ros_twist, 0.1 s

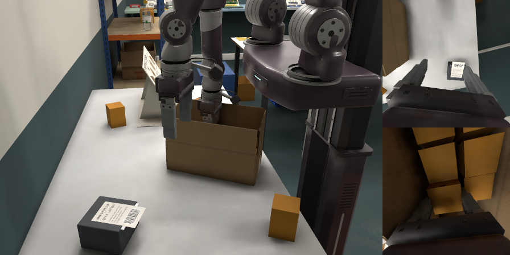R 239 -133 873, 0 0 -100, 44 90 0, 65. L 376 200 1060, -1 0 -100, 44 90 0, 88. Base. Camera 424 919 1397, -10 -90 -43, -99 11 -1

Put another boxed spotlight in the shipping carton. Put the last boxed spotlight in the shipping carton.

right_twist: {linear: {x: -0.008, y: -0.003, z: -0.046}, angular: {x: -0.03, y: -0.03, z: -0.01}}
right_gripper: {position: 0.057}
left_twist: {linear: {x: 0.000, y: 0.000, z: 0.000}, angular: {x: 0.00, y: 0.00, z: 0.00}}
left_gripper: {position: 0.088}
cmd_vel: {linear: {x: 0.000, y: 0.000}, angular: {z: 0.00}}
